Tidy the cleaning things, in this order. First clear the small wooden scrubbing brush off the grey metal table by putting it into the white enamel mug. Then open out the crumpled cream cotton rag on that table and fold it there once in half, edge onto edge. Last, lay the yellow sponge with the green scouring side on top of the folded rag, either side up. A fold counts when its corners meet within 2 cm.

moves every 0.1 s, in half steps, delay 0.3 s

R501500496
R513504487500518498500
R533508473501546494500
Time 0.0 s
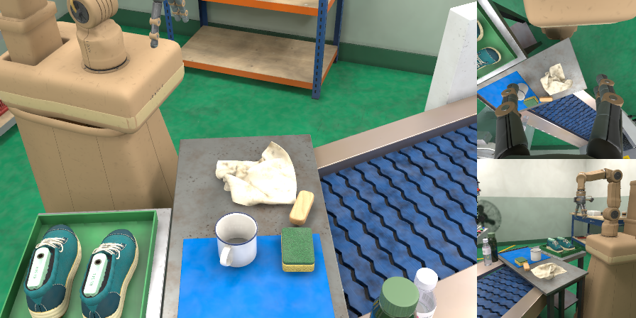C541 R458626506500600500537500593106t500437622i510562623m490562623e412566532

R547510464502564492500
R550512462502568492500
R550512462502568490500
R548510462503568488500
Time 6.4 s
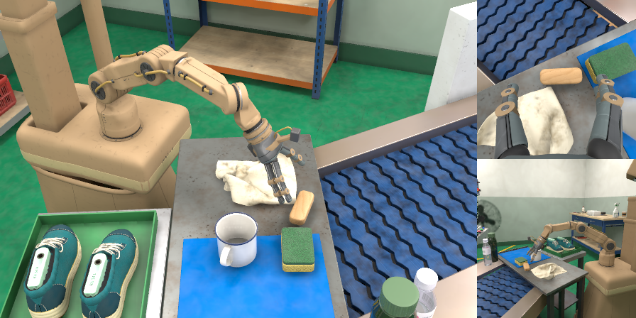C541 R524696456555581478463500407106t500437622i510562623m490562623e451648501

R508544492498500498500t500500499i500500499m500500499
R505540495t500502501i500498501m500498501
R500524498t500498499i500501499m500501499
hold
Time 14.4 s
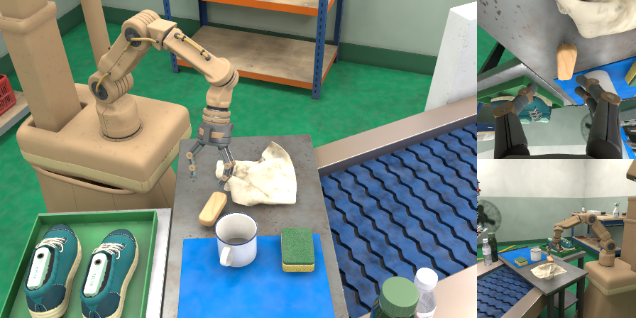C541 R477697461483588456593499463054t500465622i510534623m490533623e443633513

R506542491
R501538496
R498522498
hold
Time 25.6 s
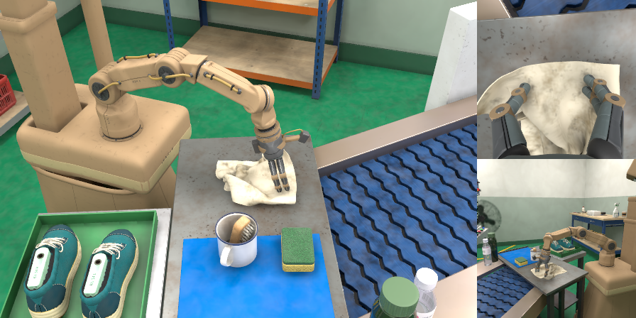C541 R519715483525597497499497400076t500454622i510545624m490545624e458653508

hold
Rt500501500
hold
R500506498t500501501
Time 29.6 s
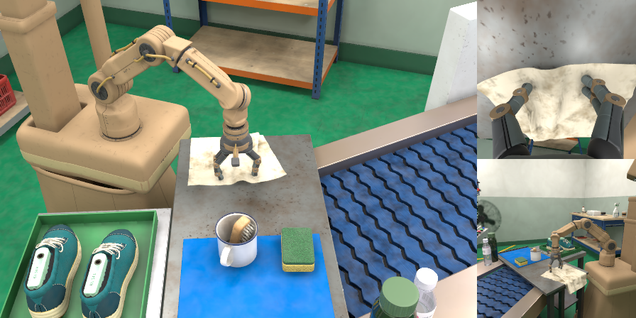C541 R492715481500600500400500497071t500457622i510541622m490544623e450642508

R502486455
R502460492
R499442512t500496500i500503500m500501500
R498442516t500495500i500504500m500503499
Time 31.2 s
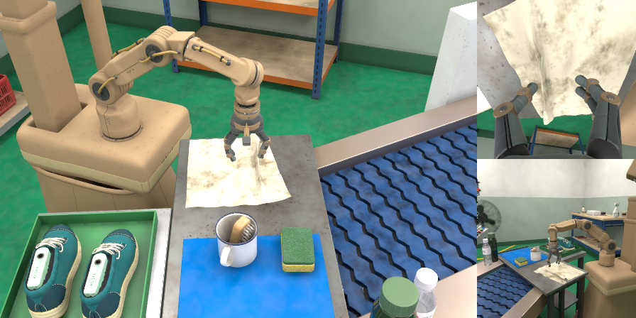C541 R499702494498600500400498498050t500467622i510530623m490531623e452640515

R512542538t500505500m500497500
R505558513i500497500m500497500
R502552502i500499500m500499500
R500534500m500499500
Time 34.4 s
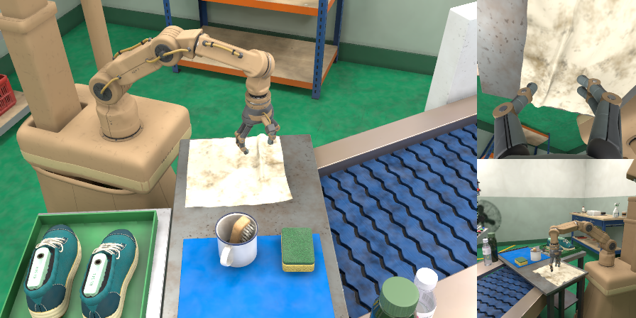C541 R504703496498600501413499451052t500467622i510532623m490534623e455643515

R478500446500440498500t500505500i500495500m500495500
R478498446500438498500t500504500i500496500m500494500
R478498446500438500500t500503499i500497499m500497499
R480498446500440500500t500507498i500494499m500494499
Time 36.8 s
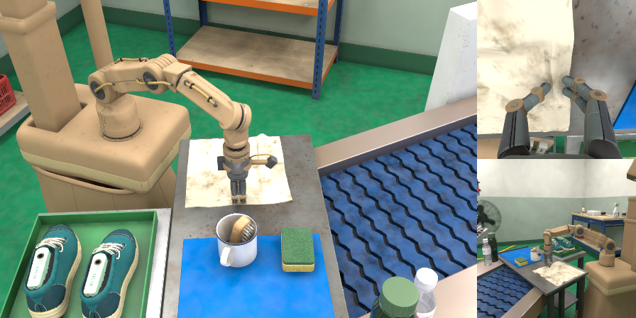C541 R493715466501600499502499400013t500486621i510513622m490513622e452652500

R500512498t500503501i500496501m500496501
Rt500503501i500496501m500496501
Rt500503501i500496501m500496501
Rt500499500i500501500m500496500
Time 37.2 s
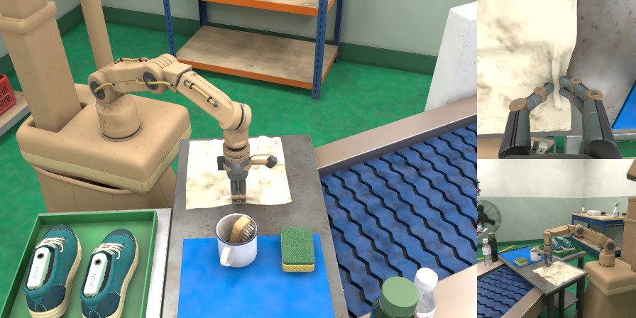C541 R493715466501600499502499400005t500490621i510509623m490509623e452651500

Rm500495500
Rm500495500
Rm500496500
Rt500506498i500495498m500496498
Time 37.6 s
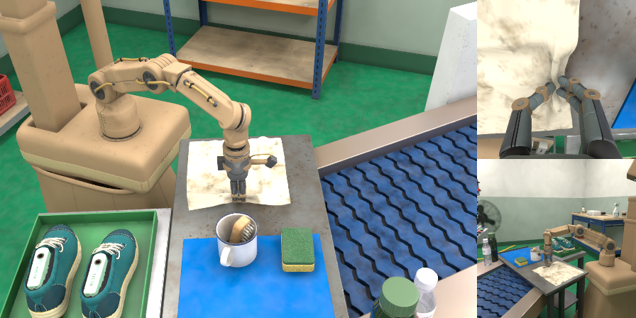C541 R493715466501600499502499400002t500491622i510509623m490504623e452651500

Rt500514494i500489496m500491495
Rt500520489i500484493m500486492
hold
hold
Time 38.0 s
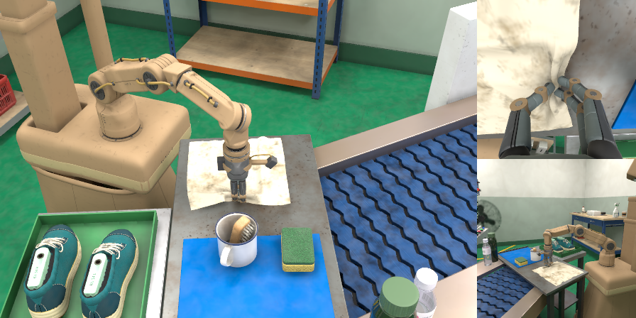C541 R493715466501600499502499400000t500492621i510508622m490502622e452651500

hold
R500488518
R497466538
R496452546
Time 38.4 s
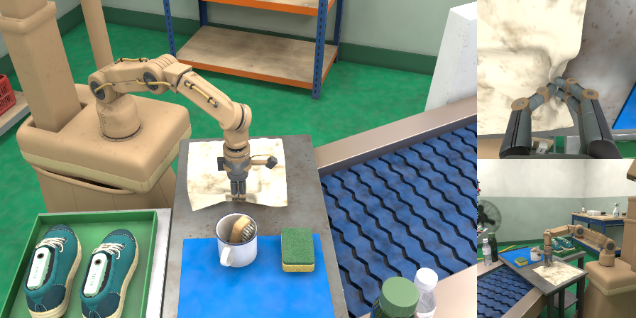C541 R493715466500600499502499400000t500493620i510504621m490502622e452652500

R496450546502500500500
R497452547
R497454547
R495458548
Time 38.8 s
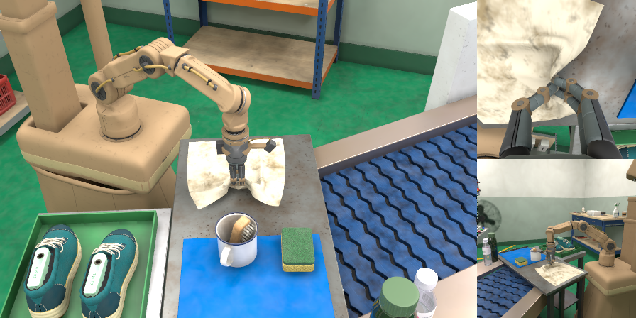C541 R492706476500600499503499400000t500494620i510503621m490502622e449642506

R495466548
R497486547
R498506545
R498524545
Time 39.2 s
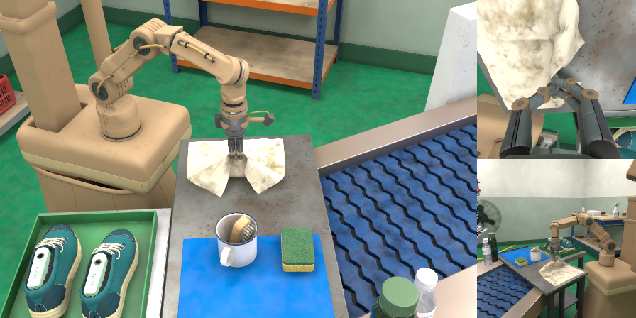C541 R491697487500600499503499400000t500494620i510503621m490502622e445634513

R498536545
R498540543
R498540543
R498538543
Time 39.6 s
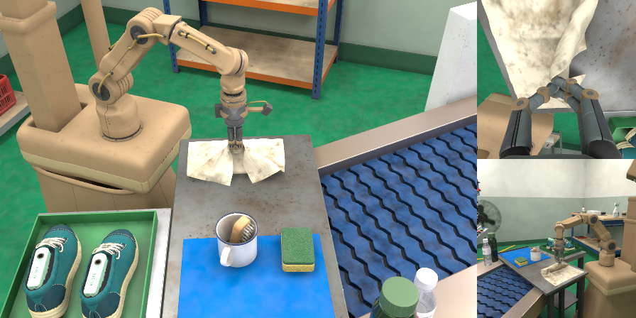C541 R491701497500600499502499400000t500494620i510503621m490502622e444631518

R497536540
R499522524
hold
hold
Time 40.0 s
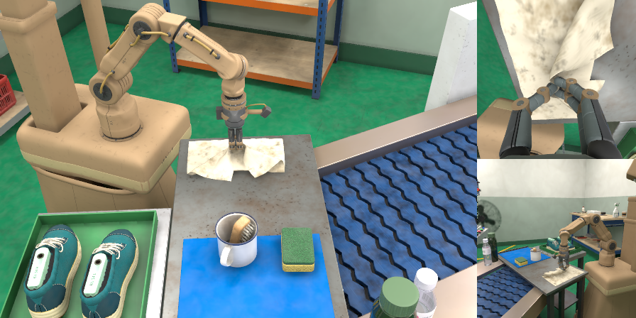C541 R491710507500600499502499400000t500494620i510503621m490502622e445631522

hold
hold
hold
R499476485
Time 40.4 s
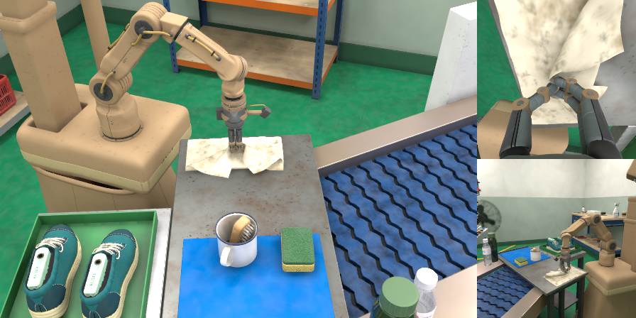C541 R491711508500600500502500400000t500494620i510503621m490502622e445631522

R498452475
R498448473
R499454477
R498480491
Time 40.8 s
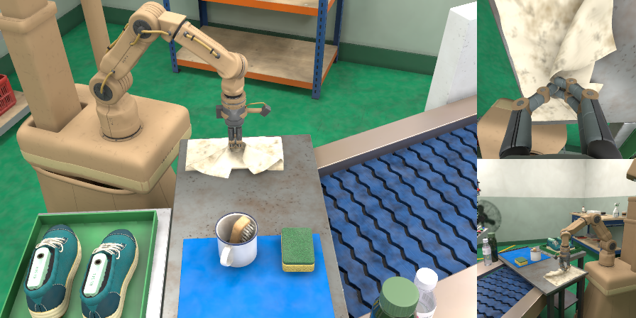C541 R490705505500600500502500400000t500494620i510503621m490502622e443630521

R498510508
R497530522
R498540528
R497542530
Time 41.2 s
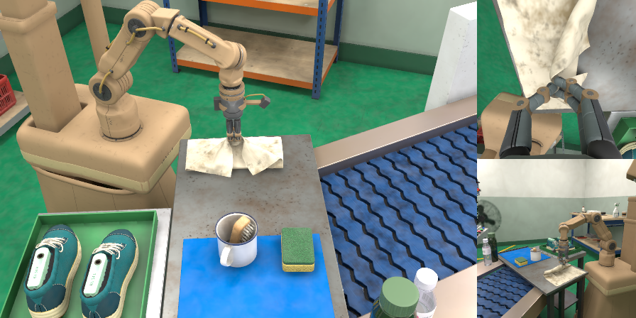C541 R490701504500600500502500400000t500494620i510503621m490502622e442629521

R498540528
R498524516
hold
hold
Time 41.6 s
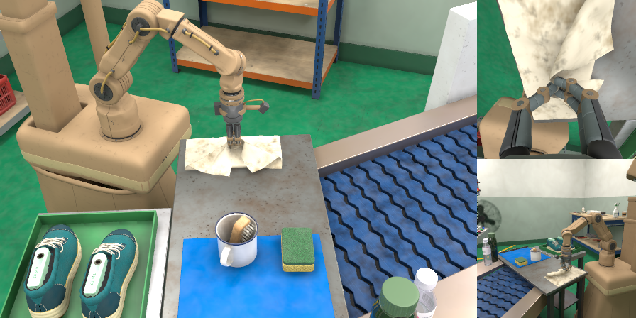C541 R490710511500600499503499400000t500494620i510503621m490502622e444630523

R500500498
hold
hold
hold
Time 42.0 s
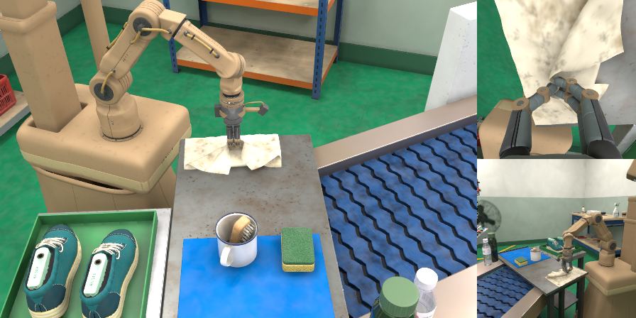C541 R490711511500600500502500400000t500494620i510503621m490502622e444630524

R500500498
hold
hold
Rt500515492i500491496m500488494
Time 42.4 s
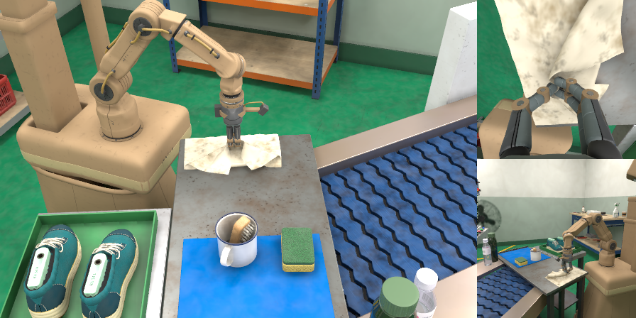C541 R490711511500600500502500400000t500494620i510503621m490502622e444630524

Rt500505497i500499499m500498498
Rt500494501i500509501m500509500
Rt500490502i500512502m500513501
Rt500488502i500512502m500514501
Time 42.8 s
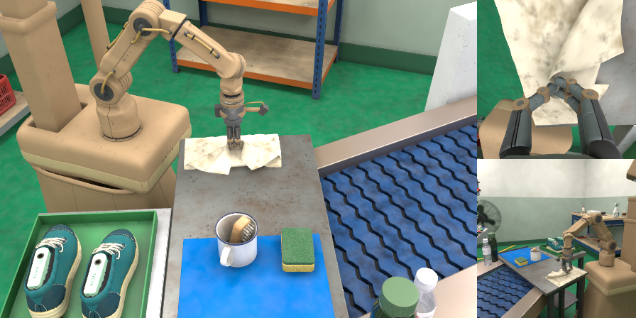C541 R490711511500600500502500400000t500493620i510504621m490502622e444630523

Rt500493501i500507501m500508501
Rt500498501i500503501
hold
R500488498t500502500i500498500m500499500
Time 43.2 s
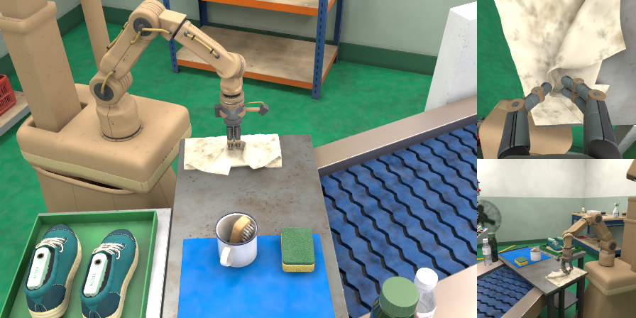C541 R490711511500600500502500400018t500483622i510515623m490516623e444630523

R500468498500502500500t500506498i500495499m500495499
R501464496500510500500t500499500i500499500m500500501
R502474490500524500500t500498500i500501500
R501486486500542500500t500497501m500502501
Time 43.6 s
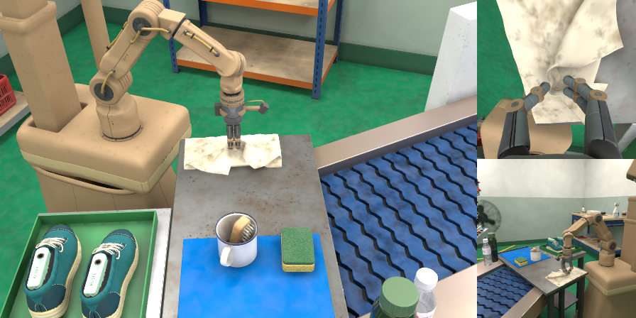C541 R490707511500600500502500400015t500485622i510515623m490515623e443629524

R501494480500558500500m500501500
R503500478500566500500
R503502478500564500500
R503504480500560500500
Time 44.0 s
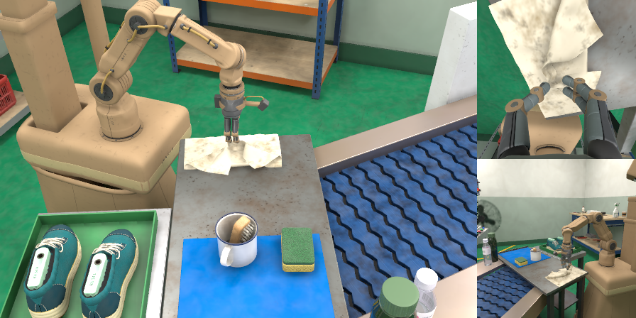C541 R490703508500600500471500404018t500483622i510515623m490515624e442629523

R503504480500558500500
R503504480500558500500
R503504480500558500500
R502504482498558500500
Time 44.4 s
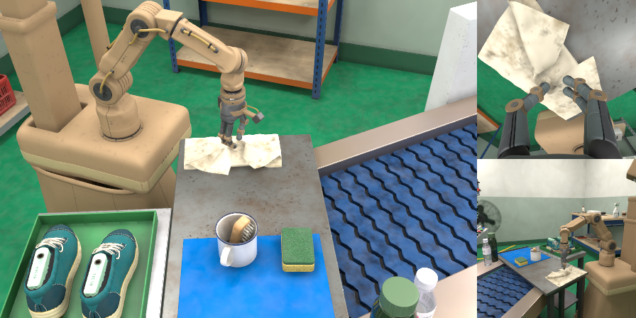C541 R491704504500600500430500428018t500483622i510516623m490516623e443630521

R501504480498558500500
R501502480500558498500
R503502480500558498500
R502504484500546500500
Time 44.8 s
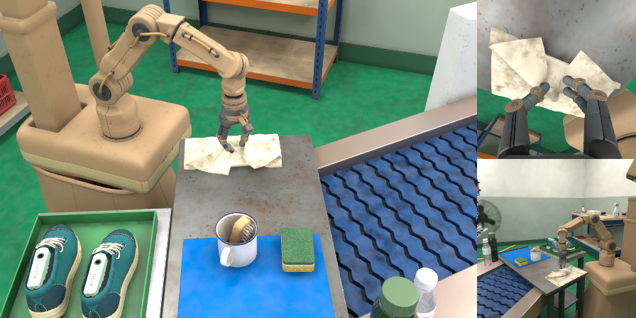C541 R491705500500600500406499466018t500483622i510516623m490516623e445631519

hold
R500500498500504500500
hold
hold
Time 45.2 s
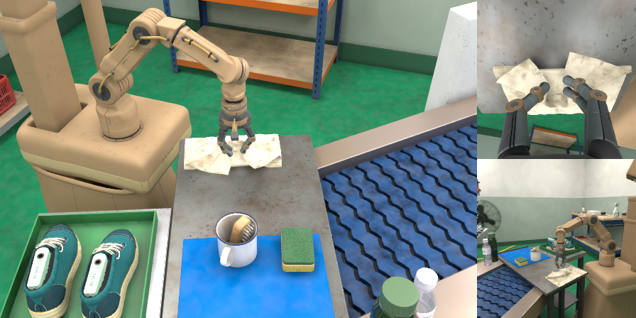C541 R491705497500600500400500497018t500483622i510516623m490516623e445632517

R476508480t500501500
R454520461
R452528458
R462534469
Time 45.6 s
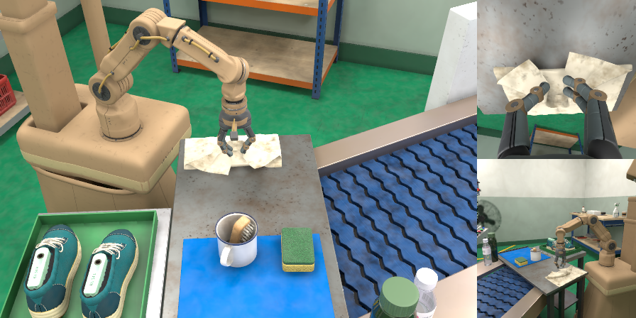C541 R489706496500600500400500497018t500483622i510516623m490516623e444632517

R479538483
R493536494
R498522498
Rm500500501
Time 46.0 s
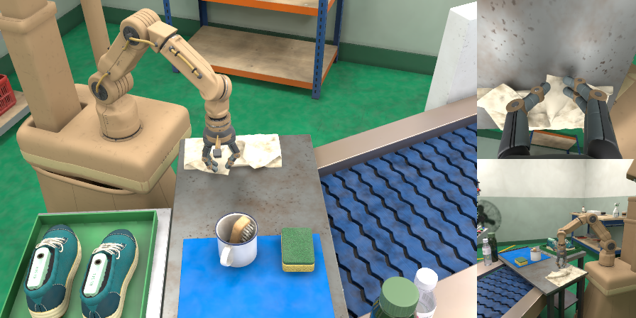C541 R481714489500600500400500497017t500484622i510516623m490516623e442631513

Rt500504500i500495500m500497501
hold
Rm500497501
Rt500503501i500496500m500497501
